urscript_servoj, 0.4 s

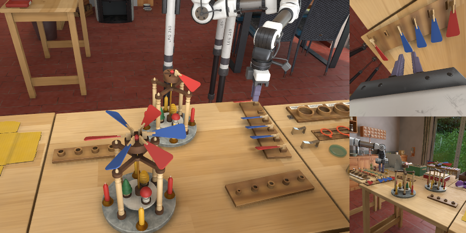R joints -76 104 93 109 80 84 -121, 681 178 139, 0 5 -100, 100 -3 0, 20. Torso joints 654. Base. Camera 1594 -136 703, -80 2 -59, -1 100 5
servoj([-1.3192, 1.8182, 1.6242, 1.9064, 1.3942, 1.4686, -2.1113])
rq_move(208)
set_torso([0.654])
set_base([0.000, 0.000, 0.0000])

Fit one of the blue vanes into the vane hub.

servoj([-1.3984, 1.7559, 1.7321, 1.8748, 1.4930, 1.3921, -2.1372])
